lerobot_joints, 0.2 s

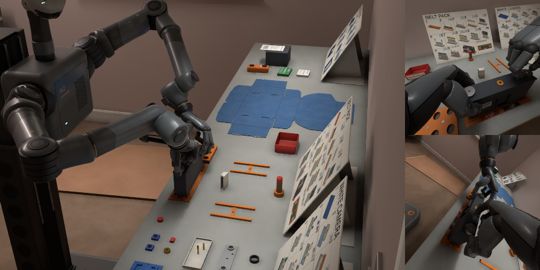R joints 61 69 -57 115 106 -59 -33, 514 -100 938, 0 0 -100, 7 100 0, 18, tips 17 23 107, 26 70 109, 6 44 75, -13 40 66. L joints 102 71 -111 117 -125 24 -78, 516 49 918, -1 -50 -86, -100 3 -1, 34, tips 17 -19 124, 26 -69 124, 6 -69 124, -14 -43 56. Torso joints 611. Base. Camera 929 -1412 1789, -23 85 -47, 97 24 -3
{"right_j1.pos": 60.8, "right_j2.pos": 69.2, "right_j3.pos": -57.0, "right_j4.pos": 115.3, "right_j5.pos": 106.2, "right_j6.pos": -59.1, "right_j7.pos": -33.4, "right_grip.pos": 18, "right_thumb_x.pos": 17.2, "right_thumb_y.pos": 22.5, "right_thumb_z.pos": 107.4, "right_index_x.pos": 26.1, "right_index_y.pos": 69.8, "right_index_z.pos": 108.8, "right_middle_x.pos": 5.6, "right_middle_y.pos": 43.6, "right_middle_z.pos": 74.9, "right_ring_x.pos": -13.1, "right_ring_y.pos": 39.8, "right_ring_z.pos": 66.5, "left_j1.pos": 101.7, "left_j2.pos": 71.1, "left_j3.pos": -110.5, "left_j4.pos": 117.5, "left_j5.pos": -124.5, "left_j6.pos": 24.4, "left_j7.pos": -77.7, "left_grip.pos": 35, "left_thumb_x.pos": 16.9, "left_thumb_y.pos": -19.1, "left_thumb_z.pos": 123.5, "left_index_x.pos": 25.6, "left_index_y.pos": -69.5, "left_index_z.pos": 124.5, "left_middle_x.pos": 5.6, "left_middle_y.pos": -69.4, "left_middle_z.pos": 124.2, "left_ring_x.pos": -13.6, "left_ring_y.pos": -43.0, "left_ring_z.pos": 56.3, "t1.pos": 610.6, "forward.pos": 0.0, "left.pos": 0.0, "turn_left.pos": 0.0}

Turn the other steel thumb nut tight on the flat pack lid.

{"right_j1.pos": 63.0, "right_j2.pos": 60.5, "right_j3.pos": -55.0, "right_j4.pos": 104.0, "right_j5.pos": 115.6, "right_j6.pos": -75.3, "right_j7.pos": -58.8, "right_grip.pos": 18, "right_thumb_x.pos": 17.3, "right_thumb_y.pos": 21.7, "right_thumb_z.pos": 107.4, "right_index_x.pos": 26.5, "right_index_y.pos": 69.8, "right_index_z.pos": 108.8, "right_middle_x.pos": 5.6, "right_middle_y.pos": 43.3, "right_middle_z.pos": 74.3, "right_ring_x.pos": -13.3, "right_ring_y.pos": 39.9, "right_ring_z.pos": 65.9, "left_j1.pos": 101.5, "left_j2.pos": 70.9, "left_j3.pos": -110.5, "left_j4.pos": 117.3, "left_j5.pos": -124.6, "left_j6.pos": 24.4, "left_j7.pos": -77.5, "left_grip.pos": 20, "left_thumb_x.pos": 20.4, "left_thumb_y.pos": -51.5, "left_thumb_z.pos": 114.4, "left_index_x.pos": 24.6, "left_index_y.pos": -54.6, "left_index_z.pos": 120.3, "left_middle_x.pos": 5.6, "left_middle_y.pos": -52.7, "left_middle_z.pos": 117.3, "left_ring_x.pos": -13.4, "left_ring_y.pos": -42.5, "left_ring_z.pos": 56.6, "t1.pos": 610.5, "forward.pos": 0.0, "left.pos": 0.0, "turn_left.pos": 0.0}
